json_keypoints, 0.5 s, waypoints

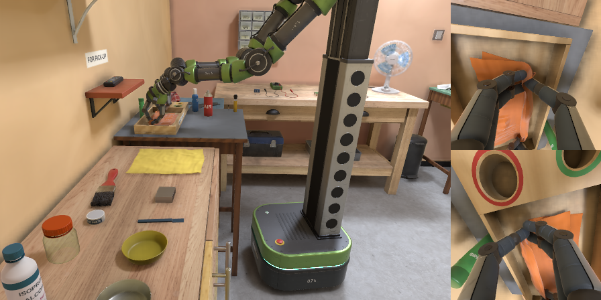R 736 -183 881, 14 -4 -99, -95 29 -14, 0, tips 0 -3 142, 12 4 144, -12 7 146. L 760 18 883, 26 -3 -97, 96 -12 26, 0, tips 0 6 143, 12 -7 145, -12 -6 145. Base. Camera 596 1343 1280, -12 -92 -38, -99 12 2
{"right": {"points": [719.4, -178.6, 999.7, 745.2, -185.9, 882.3, 726.3, -180.0, 879.5], "thumb": [0.0, -2.6, 142.4], "index": [11.5, 3.9, 143.9], "middle": [-11.5, 7.5, 146.1]}, "left": {"points": [728.8, 22.1, 998.9, 769.4, 17.0, 885.7, 750.3, 19.4, 880.5], "thumb": [0.0, 6.3, 142.7], "index": [11.5, -6.8, 145.3], "middle": [-11.5, -6.1, 144.9]}, "base": [0.0, 0.0, 0.000]}

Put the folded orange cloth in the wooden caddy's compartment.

{"right": {"points": [706.0, -176.3, 996.7, 731.7, -183.6, 879.2, 712.8, -177.7, 876.5], "thumb": [0.0, 7.1, 137.5], "index": [11.5, -1.8, 141.6], "middle": [-11.5, -3.1, 141.8]}, "left": {"points": [729.1, 21.8, 998.8, 769.7, 16.7, 885.6, 750.6, 19.1, 880.4], "thumb": [0.0, -3.6, 137.8], "index": [11.5, 2.6, 141.2], "middle": [-11.5, 0.7, 141.9]}, "base": [0.0, 0.1, 0.000]}
